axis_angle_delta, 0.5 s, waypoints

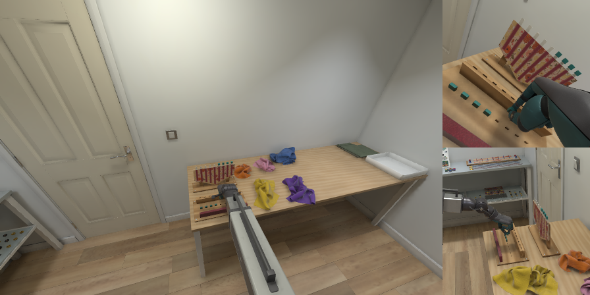R 713 -10 887, 7 0 -100, 100 1 7, 0, tips 15 42 122, 16 58 121, 7 36 80, -8 28 67, -17 30 58. Base. Camera 41 150 1694, 83 -20 -51, -23 -97 0

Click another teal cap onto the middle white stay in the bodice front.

position: 6.6 0.0 9.4; rotation: 0.23 0.67 0.71 0.1; thumb: 0.2 1.6 -0.7; index: 0.2 -1.2 -0.4; middle: 0.0 -0.2 -0.7; ring: 0.0 0.1 -0.5; little: 0.1 0.1 -0.1
base: 0.0 0.0 0.0
